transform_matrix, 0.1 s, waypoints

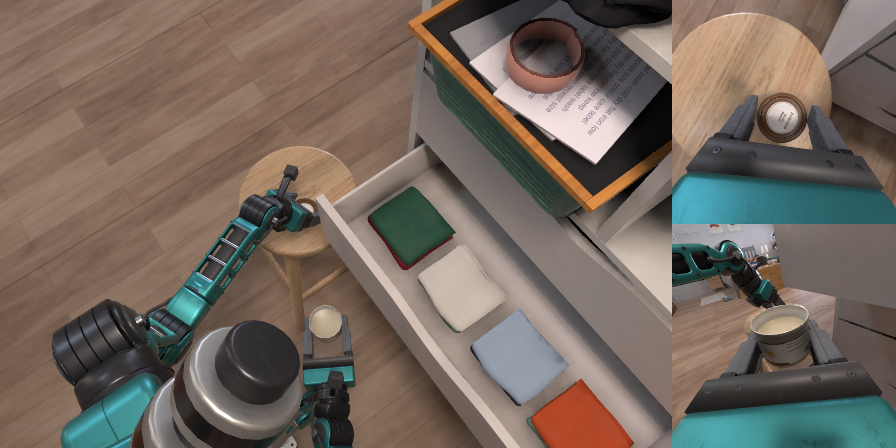R 324 184 583, 51 85 -9, 86 -52 0, 62. L 441 452 504, 52 16 -84, 29 -96 0, 71. Camera 245 -85 1721, 17 35 -92, 82 -57 -6
right matrix: 0.045 0.857 0.514 0.324 0.074 -0.516 0.854 0.184 0.996 -0.001 -0.087 0.583; gripper: 0.062
left matrix: 0.806 0.286 0.518 0.441 0.240 -0.958 0.156 0.452 0.541 -0.001 -0.841 0.504; gripper: 0.071

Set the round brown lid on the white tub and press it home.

right matrix: 0.046 0.857 0.514 0.323 0.076 -0.516 0.853 0.183 0.996 0.000 -0.089 0.583; gripper: 0.052
left matrix: 0.806 0.286 0.519 0.394 0.240 -0.958 0.156 0.432 0.542 -0.001 -0.841 0.555; gripper: 0.061
